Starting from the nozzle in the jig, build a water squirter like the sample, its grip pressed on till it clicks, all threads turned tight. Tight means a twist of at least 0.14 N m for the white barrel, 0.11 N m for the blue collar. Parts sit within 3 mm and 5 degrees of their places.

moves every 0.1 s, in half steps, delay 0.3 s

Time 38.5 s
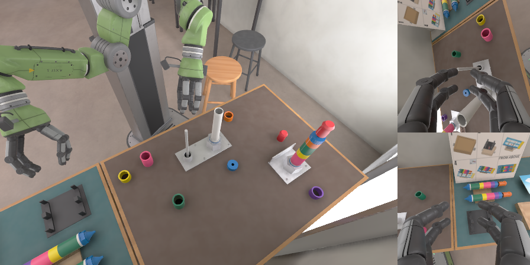C556 R407621311530574440411500455053t518465646i518535646m482535646r482465647e428608405 L492625362489578438465556576022t518519647i518481647m482481647r482519647e489596475

L505514484493438569500
L507514483494448559500
L505510492496470536500
hold
hold
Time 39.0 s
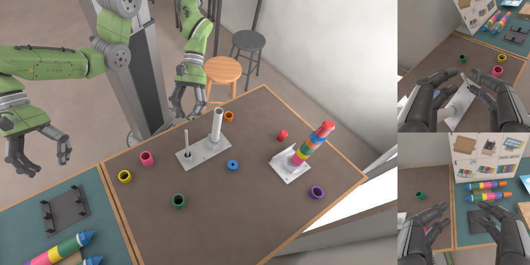C556 R407621311530574440411500455053t518465646i518535646m482535646r482465647e428608405 L492627356487566426406515530022t518519647i518481647m482481647r482519647e489597478

hold
Re502488504 L497506490e501490492
L495514478
L494522470
L494528470
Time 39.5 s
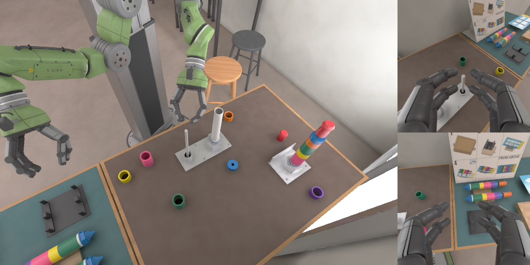C556 R407621311530574440411500455053t518465646i518535646m482535646r482465647e428608405 L492629355487563424401500517022t518519647i518481647m482481647r482519647e489598479

L496520474
L499514484
L500506494
hold
hold
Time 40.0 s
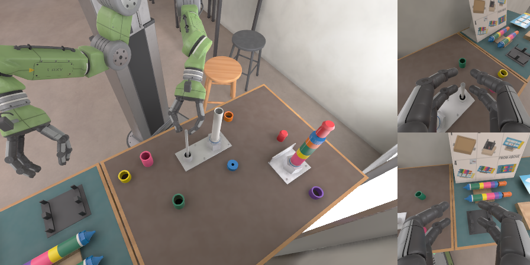C556 R407621311530574440411500455053t518465646i518535646m482535646r482465647e428606406 L491634348487563424401500517022t518519647i518481647m482481647r482519647e490598472

Lt500497500i500503500m500503500r500497500
Lt500495500i500505500m500505500r500495500
Lt500495500i500505500m500505500r500495500
Lt500495500i500505500m500505500r500495500
Lt500495500i500505500m500505500r500495500
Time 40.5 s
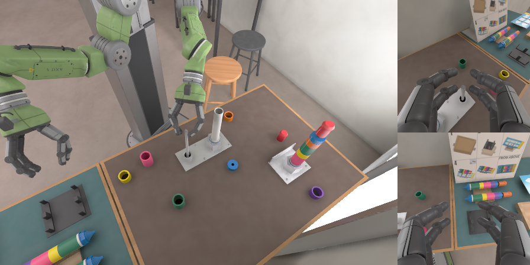C556 R407621311530574440411500455053t518465646i518535646m482535646r482465647e428606406 L491635347487563424401500517019t518518647i518482647m482482647r482518647e490598471

Lt500495500i500506500m500505500r500495500
Lt500495500i500506500m500506500r500495500
Lt500495500i500506500m500501500r500499500
Lt500495500i500505500r500500499
Lt500498499i500504498m500507497r500493497
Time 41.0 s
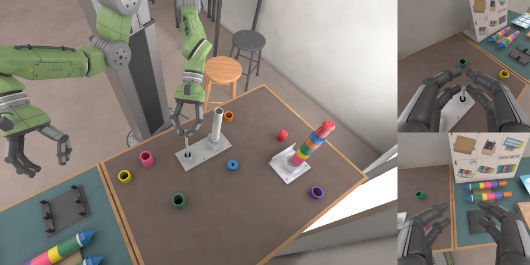C556 R407621311530574440411500455053t518465646i518535646m482535646r482465647e428606406 L491635347487563424401500517003t518510647i518490647m482488647r482512647e490598471

Lt500496497i500508495m500511495r500489495
Lt500499498i500504497m500508497r500492498
Lr500493498
L500496502
L500482502
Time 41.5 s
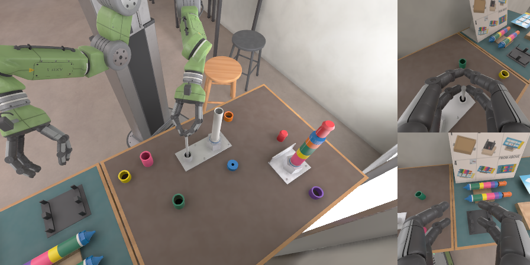C556 R407621311530574440411500455053t518465646i518535646m482535646r482465647e428606406 L491635347487563424401500517000t518507646i518494646m482490647r482511647e490598471

L500466502
L500456502
L500450504500498500500
L509438507
L519426511
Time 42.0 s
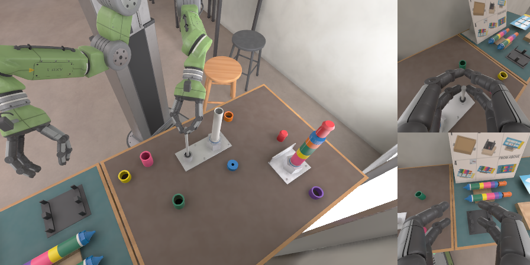C556 R407621311530574440411500455053t518465646i518535646m482535646r482465647e428606406 L491631347487563424401500517000t518507646i518494646m482490647r482511647e490597471

L529414512500498500500
L533406512500494500500
L529400508500492500500
L522398506500492500500
L523396510500492500500e507474480
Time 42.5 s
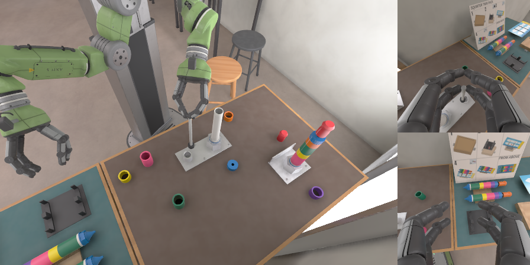C556 R407621311530574440411500455053t518465646i518535646m482535646r482465647e428606406 L495612348488563423401500515000t518507646i518494646m482490647r482511647e490592470

Re500500500 L529402520500490500500e508490475
Re500498500 L542414535500490500500e513496483
Re500496500 L555428546500492500500e516494493
L564448554500494500500
L562472554500494500500
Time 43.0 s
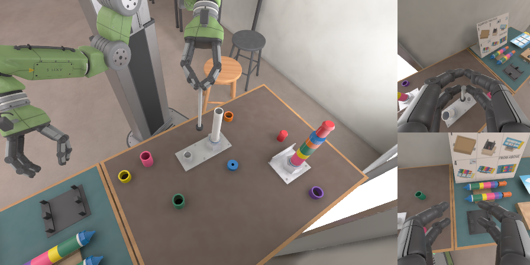C556 R406621311530574440411500455053t518465646i518535646m482535646r482465647e428606406 L503586351495563422400500507000t518507646i518494646m482490647r482511647e492586466

L545496539
L523510520
L509512509
hold
hold
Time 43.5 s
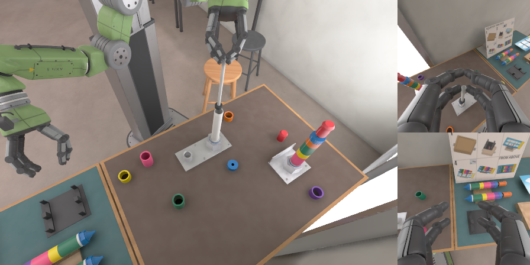C556 R407621312530574440411500455053t518465646i518535646m482535646r482465647e429606406 L517577363498563422400500502000t518507646i518494646m482490647r482511647e495585468

hold
hold
hold
hold
hold
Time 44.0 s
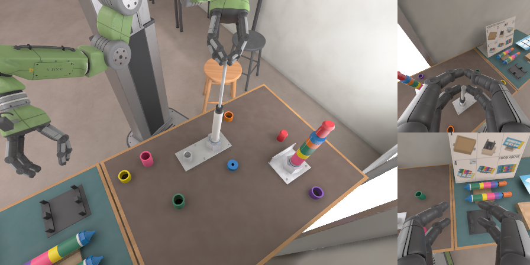C556 R407621311530574440411500455053t518465646i518535646m482535646r482465647e429606406 L518579363498563422400500502000t518507646i518494646m482490647r482511647e495585469

hold
hold
hold
hold
hold
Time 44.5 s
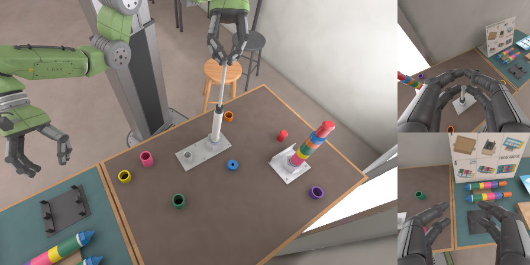C556 R407621311530574440411500455053t518465646i518535646m482535646r482465647e429606406 L518579363498563422400500502000t518507646i518494646m482490647r482511647e495585469

hold
hold
L500508502
L498516502
L498518502
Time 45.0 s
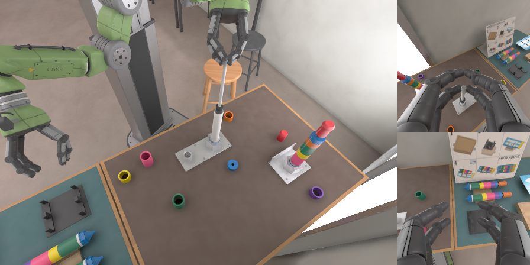C556 R407621311530574440411500455053t518465646i518535646m482535646r482465647e429606406 L518579363498563422400500502000t518507646i518494646m482490647r482511647e495585469

L500516502500498500500
L500522502
L500530502
L500542504
L502556504
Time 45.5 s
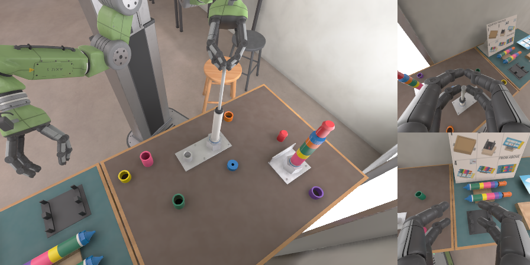C556 R407621311530574440411500455053t518465646i518535646m482535646r482465647e429606406 L518583363499563422400500501000t518507646i518494646m482490647r482511647e494587470

L502564504
L500568504
L500578502
L500588502
L500586504
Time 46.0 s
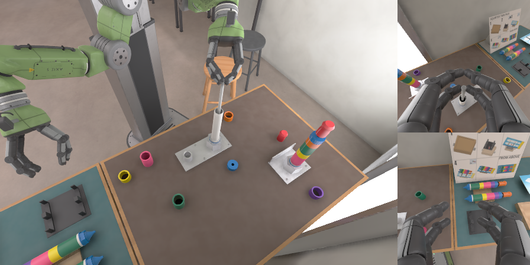C556 R407621311530574440411500455053t518465646i518535646m482535646r482465647e429606406 L518597363499563422400500501000t518507646i518494646m482490647r482511647e492592475

L500576504
L500556502
L500534502
L498516502t500501500i500499499m500503498r500497498
Lt500507500i500492500m500496499r500503499
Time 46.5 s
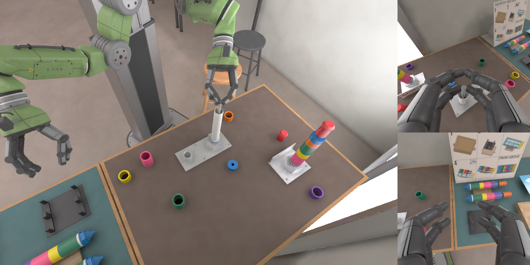C556 R407621311530574440411500455053t518465646i518535646m482535646r482465647e429606406 L518618363499563422400500501000t518507646i518494646m482490647r482511647e490598480

Lt500511501i500488501m500492500r500507500
Lt500510501i500489501m500492500r500508500
hold
Lr500503500
Li500498500
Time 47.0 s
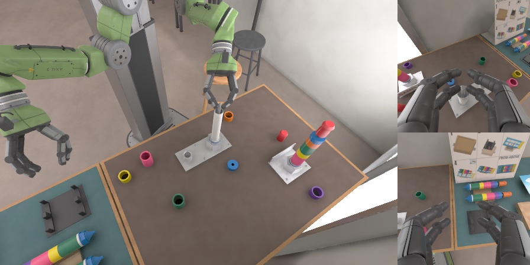C556 R407621312530574440411500455053t518465646i518535646m482535646r482465647e429606406 L518621363499563422400500501013t518515646i518486646m482485647r482515647e490599481

Li500499500
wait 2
L501486518t500505500i500495500m500495500r500505500
L498476532t500511500i500489500m500489500r500511500
L485474543t500515500i500485500m500485500r500515500
L467484546500502500500i500488500r500512500
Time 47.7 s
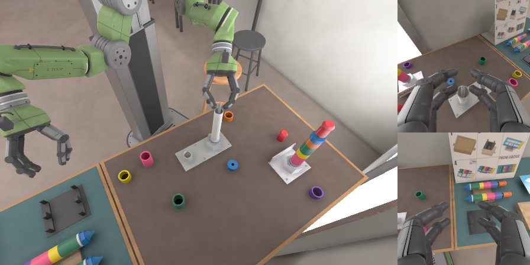C556 R407621311530574440411500455053t518465646i518535646m482535646r482465647e429606406 L518621363499563422400500501022t518519647i518481646m482481647r482519647e490599481

L443504542500506500500
L424524529500512500500
L418544508500516500500
L421556485500518500500
L428564471500520500500
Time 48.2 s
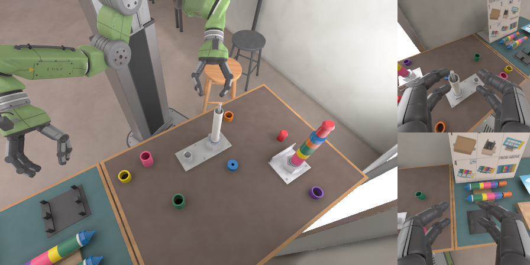C556 R407621312530574440411500455053t518465646i518535646m482535646r482465647e429606406 L509618374497563422400500504052t518535647i518466647m482466647r482534647e486598491

L431566465500522502500
L431566465500524502500
L430564467500524500500
L428564467500522500500
L426562469498520500500
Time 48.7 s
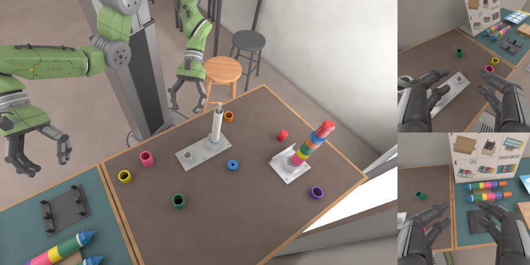C556 R407621312530574440411500455053t518465646i518535646m482535646r482465647e429606406 L489634368484563424402500521053t518535647i518465647m482465647r482535647e487601492

L426562469498520502500
L428560471500516502500
L430560469500510500500
L436558466500506500500
L454544469
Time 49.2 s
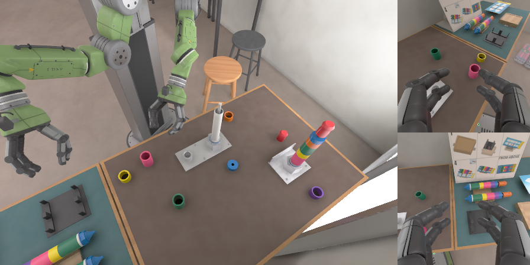C556 R406621312530574440411500455053t518465646i518535646m482535646r482465647e429606406 L469651359470563428408500539053t518535647i518465647m482465647r482535647e488605483

L472530476
L487514487
hold
L500498502
hold
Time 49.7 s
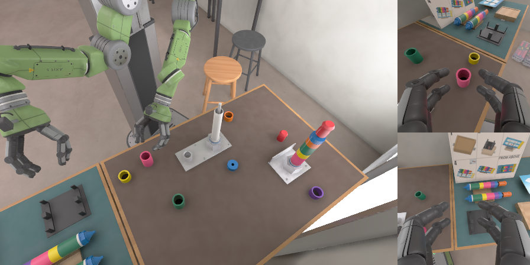C556 R406621311530574440411500455053t518465646i518535646m482535646r482465647e429606406 L456663352467563430409500542053t518535647i518465647m482465647r482535647e486607471

L500500500
L497508488
L492516476
L488526469
L486528467
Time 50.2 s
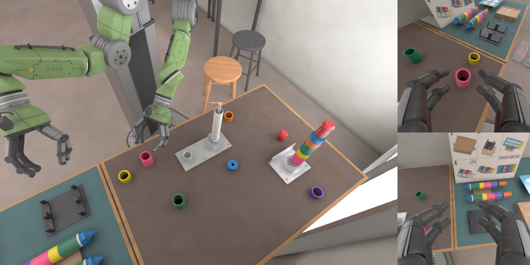C556 R407621312530574440411500455053t518465646i518535646m482535646r482465647e429606406 L455664351467563430409500542053t518535647i518465647m482465647r482535647e486607470

L486526473
L491516483
L495508492
hold
hold
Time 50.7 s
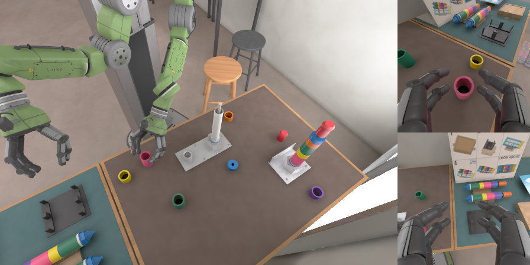C556 R406621311530574440411500455053t518465646i518535646m482535646r482465647e429606406 L452670343467563430409500543053t518535647i518465647m482465647r482535647e484607461

Lt500497500i500503500m500503500r500497500
Lt500494500i500508500m500508500r500492500
Li500505500m500505500r500495500
Lt500494500i500505500m500505500r500495500
Lt500494500i500505500m500505500r500495500
Lt500495498i500507498m500508498r500493498
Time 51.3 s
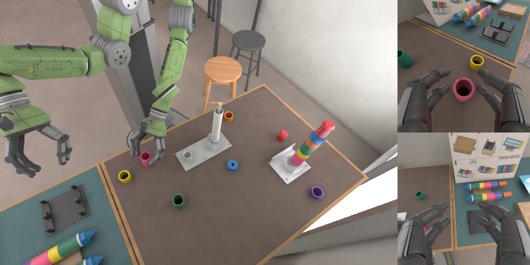C556 R407621311530574440411500455053t518465646i518535646m482535646r482465647e429606406 L452671342467563430409500542048t518532647i518468647m482468647r482532647e484607459

Lt500498500i500502500m500502500r500498500
Lt500496499i500504499m500505499r500495499
Lt500492498i500510498m500513497r500487497
Lt500487496i500517495m500519494r500481494
Lt500503501i500497501m500501500r500498500
